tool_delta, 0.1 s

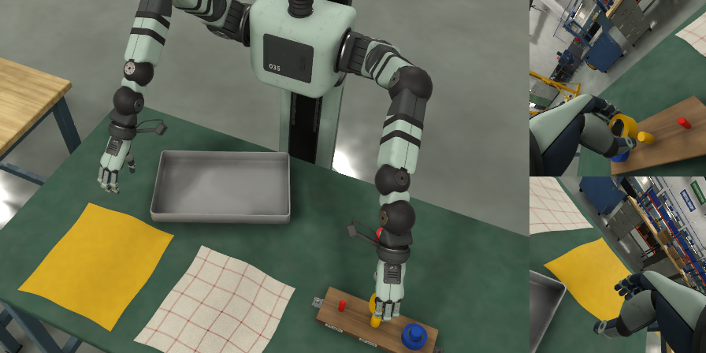R -347 1031 840, 0 100 0, -44 0 -90, 59, tips 13 4 104, 18 75 105, 3 75 105, -11 75 102. L 241 1040 515, 0 100 0, 8 0 100, 36, tips 12 -16 104, 17 -64 105, 3 -66 106, -11 -59 102. Base. Camera 1159, 0 77 64, 100 0 0

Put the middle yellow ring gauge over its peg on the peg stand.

R500500500500500500500t500499501i500501500m500500500 L498503516499500500485t503459482i500525492m500515496r501506498 B500500500
